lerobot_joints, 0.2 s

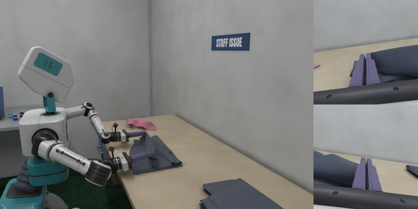R joints 75 48 -112 125 -39 -86 -69, 560 -176 886, 99 3 14, 3 -100 0, 3. L joints 91 44 -122 115 -21 -77 -61, 632 206 874, 100 3 0, 3 -100 0, 4. Torso joints 203. Base. Camera 187 -1430 1441, 31 93 -21, 95 -32 -2
{"right_j1.pos": 74.5, "right_j2.pos": 48.2, "right_j3.pos": -111.8, "right_j4.pos": 125.4, "right_j5.pos": -39.3, "right_j6.pos": -86.0, "right_j7.pos": -69.3, "right_grip.pos": 2, "left_j1.pos": 90.9, "left_j2.pos": 44.4, "left_j3.pos": -121.9, "left_j4.pos": 115.2, "left_j5.pos": -20.6, "left_j6.pos": -77.5, "left_j7.pos": -60.7, "left_grip.pos": 3, "t1.pos": 203.5, "forward.pos": 0.0, "left.pos": 0.0, "turn_left.pos": 0.0}

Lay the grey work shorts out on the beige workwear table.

{"right_j1.pos": 73.6, "right_j2.pos": 48.8, "right_j3.pos": -112.3, "right_j4.pos": 127.1, "right_j5.pos": -40.5, "right_j6.pos": -87.4, "right_j7.pos": -69.9, "right_grip.pos": 4, "left_j1.pos": 90.8, "left_j2.pos": 44.7, "left_j3.pos": -121.9, "left_j4.pos": 115.8, "left_j5.pos": -20.8, "left_j6.pos": -77.9, "left_j7.pos": -60.8, "left_grip.pos": 0, "t1.pos": 203.5, "forward.pos": 0.2, "left.pos": 0.0, "turn_left.pos": 0.0}
